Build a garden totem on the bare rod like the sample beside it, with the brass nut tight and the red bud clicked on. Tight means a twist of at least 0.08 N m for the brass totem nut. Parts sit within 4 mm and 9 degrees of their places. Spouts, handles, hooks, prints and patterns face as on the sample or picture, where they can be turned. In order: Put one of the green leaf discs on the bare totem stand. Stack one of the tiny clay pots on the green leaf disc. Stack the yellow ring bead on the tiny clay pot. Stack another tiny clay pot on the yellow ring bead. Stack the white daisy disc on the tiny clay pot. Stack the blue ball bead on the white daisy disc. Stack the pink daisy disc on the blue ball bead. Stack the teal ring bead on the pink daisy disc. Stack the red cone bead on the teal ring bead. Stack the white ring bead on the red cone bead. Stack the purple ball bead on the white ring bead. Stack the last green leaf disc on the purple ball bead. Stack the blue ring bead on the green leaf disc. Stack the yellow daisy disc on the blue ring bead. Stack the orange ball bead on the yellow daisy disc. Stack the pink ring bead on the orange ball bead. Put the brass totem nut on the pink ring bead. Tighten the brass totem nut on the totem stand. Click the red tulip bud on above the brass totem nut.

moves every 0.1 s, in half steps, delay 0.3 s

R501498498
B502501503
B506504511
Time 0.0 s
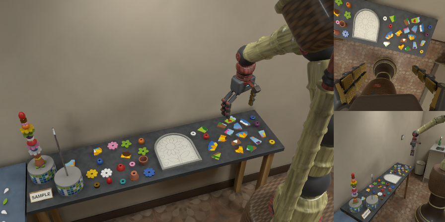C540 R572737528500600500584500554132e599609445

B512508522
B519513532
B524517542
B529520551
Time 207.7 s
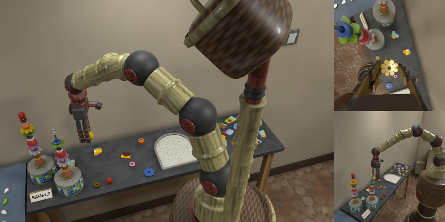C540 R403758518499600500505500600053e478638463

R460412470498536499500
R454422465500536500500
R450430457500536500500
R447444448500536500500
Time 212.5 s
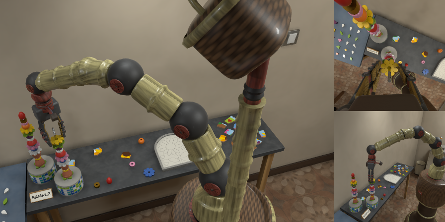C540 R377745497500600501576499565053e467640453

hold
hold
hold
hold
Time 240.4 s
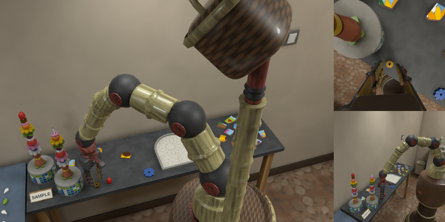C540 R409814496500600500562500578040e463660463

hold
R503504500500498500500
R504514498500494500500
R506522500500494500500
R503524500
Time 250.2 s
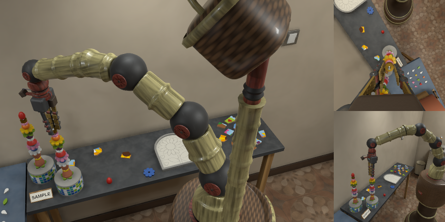C540 R378732497500600500480500402026e470635452

R503496500500500500500
hold
hold
hold
R503496500500500500510
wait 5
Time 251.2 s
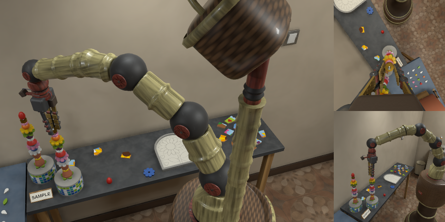C540 R377732497500600500479500402026e469635452

hold
R504498498500468500500
R505500497500424500500
R505500497500398500500
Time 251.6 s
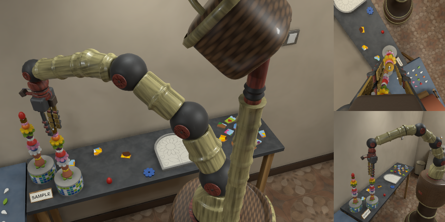C540 R378732497500600500479500402036e469635452

R504498498500390500500
R503496500500388500500
R503496500498388499500
R503496500500388497500
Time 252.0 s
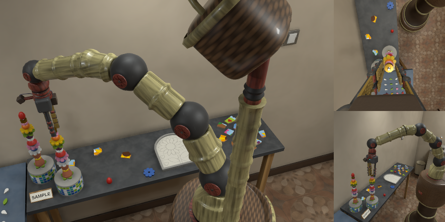C540 R378733497500600500535500406036e470635452

R503496500500388500500
R503496500500390500500
R504496501500390500500
R503496500500388500500
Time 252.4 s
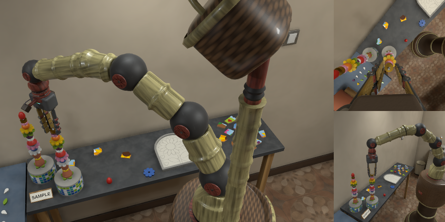C540 R378732497501600500593500462036e469635452

R503496500500388500500
R503496500500388500500
R503498500498390499500
R503498500498390499500
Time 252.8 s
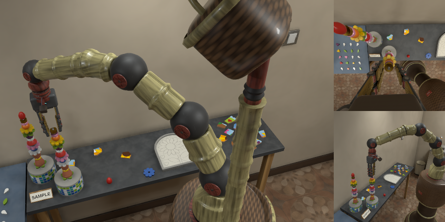C540 R378732497500600500586500551036e470635452

R501496498500388500500
R501496498500388500500
R504496498500388500500
R503498500500388500500
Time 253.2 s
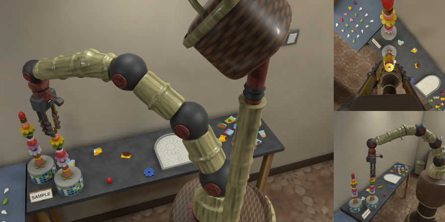C540 R378732497500600500521500598036e470635452

R503496500500390500500
R503496500500390500500
R503496500500388500500
R503498500500388500500
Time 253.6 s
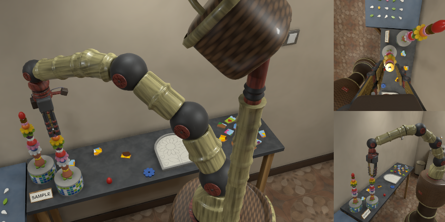C540 R378732497500600500451500587036e470635452

R501498498500388500500
R501496498500390500500
R503496500500390500500
R503496500500388500500
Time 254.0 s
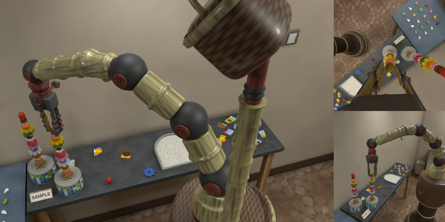C540 R378732497500600500403500524036e470635452

R503496500500388500500
R503496500500418500500
R503498500500462500500
hold
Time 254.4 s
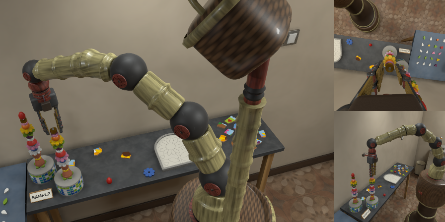C540 R378732497500600500417500445036e470635452

R504496498500500500481
hold
hold
hold
hold
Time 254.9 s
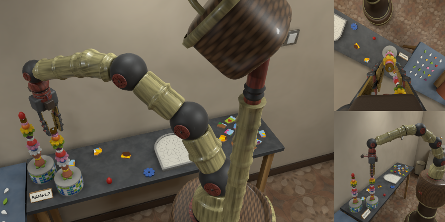C540 R378732497500600500435500424036e470635452

hold
hold
hold
hold
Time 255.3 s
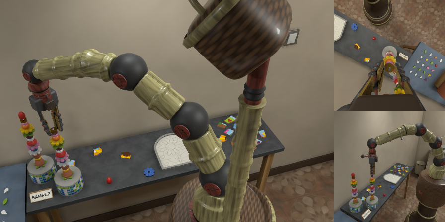C540 R378732497500600500434500425027e470635452

hold
R503498500500544500500
R503498500500590500500
R503498500500610500500
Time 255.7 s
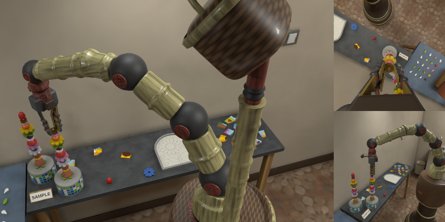C540 R378732497500600500434500425026e470635452

R504498501502612501500
R504498501502612501500
R506498502500612500500
R506498502500612500500
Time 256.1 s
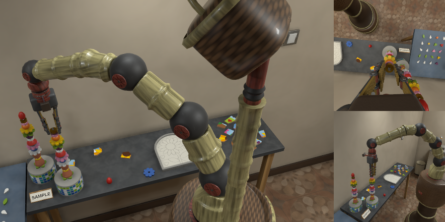C540 R378732496500600500403500477026e470635452

R506498502500606500500
R506498500500580500500
R506498500500554500500
R506498500500540500500
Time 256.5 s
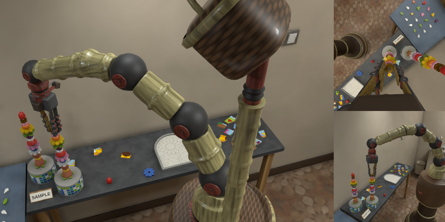C540 R378732497500600500417500556026e470635452

R506498500500538500500
R506498500500536500500
R506498500500540500500
R506498500500566500500
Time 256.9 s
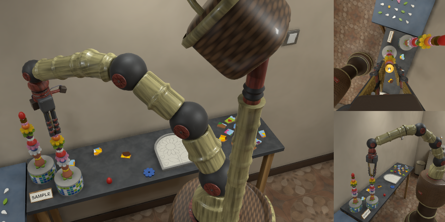C540 R378732497500600500446500584026e470635452

R506498500500596500500
R506498500500610500500
R506498500501610498500
R506498500501610498500
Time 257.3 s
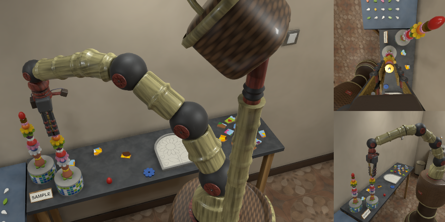C540 R378732497500600500485500599026e470635452

R505498497500612500500
R505498497500612500500
R505498497500612500500
R505498497500612500500
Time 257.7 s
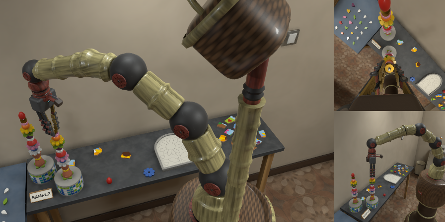C540 R378732497500600500562500578026e470635452

R505498497500612500500
R504498495500610500500
R504498495500610500500
R504498495500612500500
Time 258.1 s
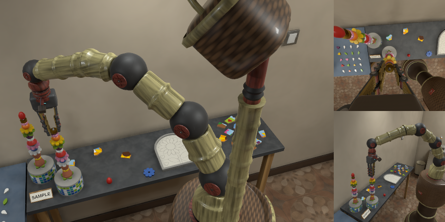C540 R378732497500600500600500507026e470635452

R504498495500612500500
R504498495500612500500
R502498494502610501500
R503498497502610501500
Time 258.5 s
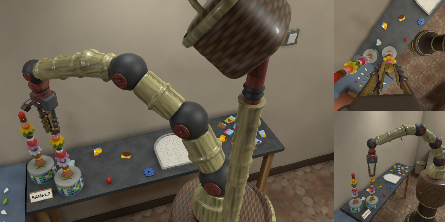C540 R378733497500600500573500432026e469635452

R503498497502604501500
R501498498500566500500
R501498498500524500500
hold
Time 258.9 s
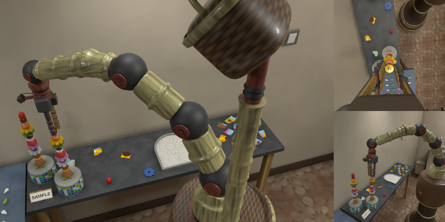C540 R378733497500600500501500400026e469635452

hold
R501498498500500500510
hold
hold
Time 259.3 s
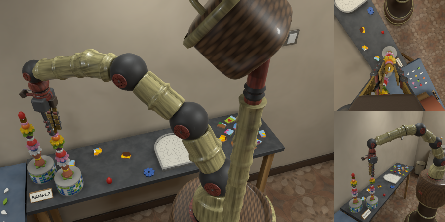C540 R378733497501600500481500402026e469635452

hold
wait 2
R504494498502494501500
R506494500500454500500
R503496500500412500500
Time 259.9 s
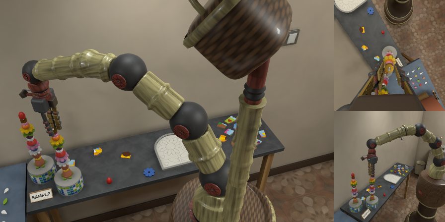C540 R378733497501600500481500402035e469635452

R502498501500394500500
R503498500500390500500
R503496500498388499500
R504496498498388499500
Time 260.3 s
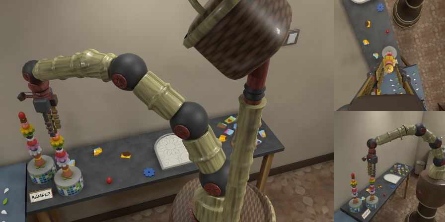C540 R378733497500600500523500403036e469635452

R503496500500390500500
R503496500500390500500
R503496500498388499500
R503498500498388499500
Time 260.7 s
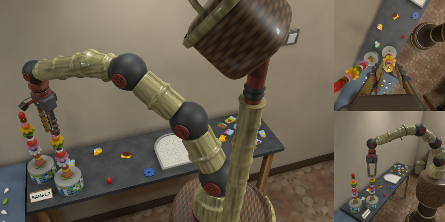C540 R378733497500600500587500451036e470635452

R503498500500388500500
R503496500500390500500
R503496497500390500500
R501496498500388500500
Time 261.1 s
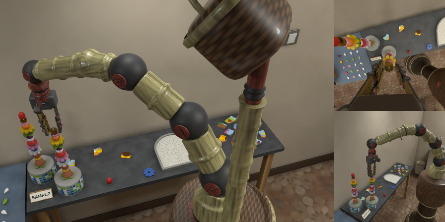C540 R378733497500600500598500520036e469635452

R503498500500388500500
R503496500498388499500
R503496500498390499500
R503496500500390500500
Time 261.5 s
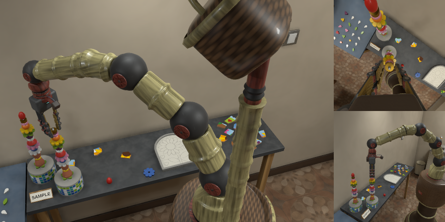C540 R378733497500600500552500586036e470635452

R503498500500388500500
R503496500500388500500
R503496500500390500500
R503498500500390500500
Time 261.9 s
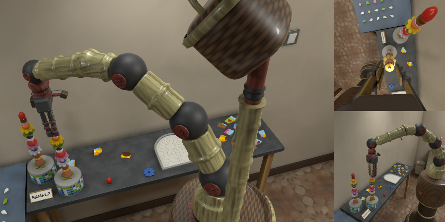C540 R378733497500600500463500593036e469635452

R501498498500388500500
R501498498500388500500
R503496500500388500500
R504496498500390500500
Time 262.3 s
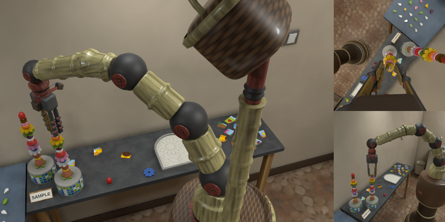C540 R378733497500600500407500536036e469635452

R504496498500390500500
R503496500500396500500
R503496500500434500500
R503498500500476500500
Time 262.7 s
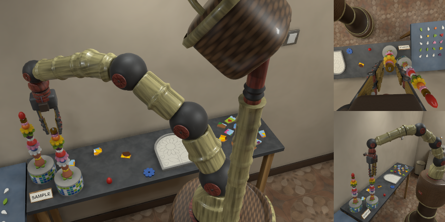C540 R378733497500600500410500456036e469635452

hold
R503496500500500500481
hold
hold
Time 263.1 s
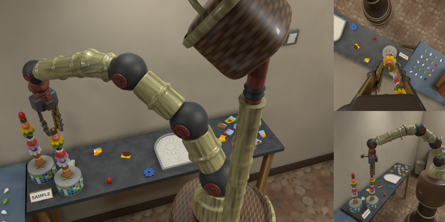C540 R378733497500600500434500425036e469635452

hold
hold
hold
hold
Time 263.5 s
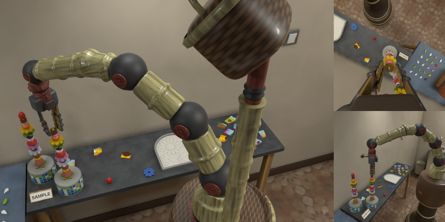C540 R378733497500600500434500425036e469635452

hold
hold
hold
R503498500500546500500
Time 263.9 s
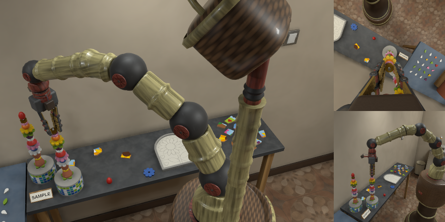C540 R378733497500600500434500425026e469635452

R503498500500592500500
R503498500500610500500
R504498501500610500500
R506498500502610501500
